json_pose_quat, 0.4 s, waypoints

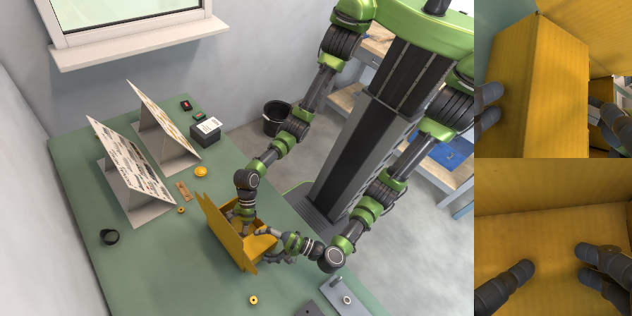R 694 -12 821, 41 -5 -91, 1 -100 6, 35, tips 0 -25 144, 12 27 146, -12 28 144. L 658 121 893, 57 -60 -56, 3 -67 74, 86, tips 0 51 146, 12 -51 147, -12 -54 146. Base. Camera 1017 339 1829, -42 -49 -76, -81 58 8
{"right": {"position": [0.694, -0.012, 0.821], "rotation": [0.027, 0.977, 0.011, 0.209], "gripper": 0.035, "thumb": [0.000, -0.025, 0.144], "index": [0.012, 0.027, 0.146], "middle": [-0.012, 0.028, 0.144]}, "left": {"position": [0.658, 0.121, 0.893], "rotation": [0.384, 0.874, 0.132, 0.267], "gripper": 0.086, "thumb": [0.000, 0.051, 0.146], "index": [0.012, -0.051, 0.147], "middle": [-0.012, -0.054, 0.146]}, "base": [0.000, 0.000, 0.000]}

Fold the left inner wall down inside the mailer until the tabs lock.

{"right": {"position": [0.692, -0.012, 0.810], "rotation": [0.023, 0.979, 0.008, 0.204], "gripper": 0.038, "thumb": [0.000, -0.028, 0.145], "middle": [-0.012, 0.027, 0.146]}, "left": {"position": [0.658, 0.123, 0.883], "rotation": [0.389, 0.872, 0.135, 0.265], "gripper": 0.084, "thumb": [0.000, 0.050, 0.147], "index": [0.012, -0.051, 0.148], "middle": [-0.012, -0.050, 0.148]}, "base": [0.001, 0.000, 0.000]}
